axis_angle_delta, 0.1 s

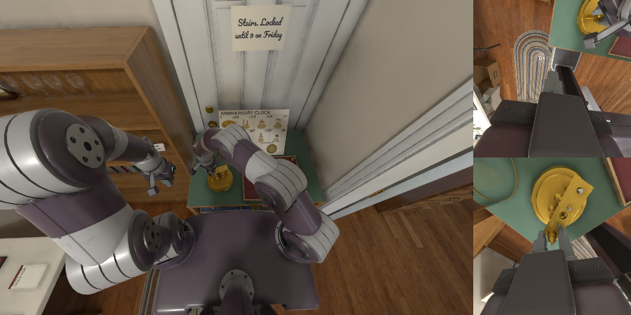R 418 115 138, 1 0 -100, -52 -85 -1, 26. L 280 240 325, 1 0 -100, 0 -100 0, 0. Base. Camera 20 -23 902, 54 -1 -84, -3 -100 -1

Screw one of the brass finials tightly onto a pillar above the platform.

right position: 0.0 0.0 0.0; rotation: 0.01 0.00 1.00 6.5
left position: 0.0 0.0 0.0; gripper: 0.0
base: 0.0 0.0 0.0
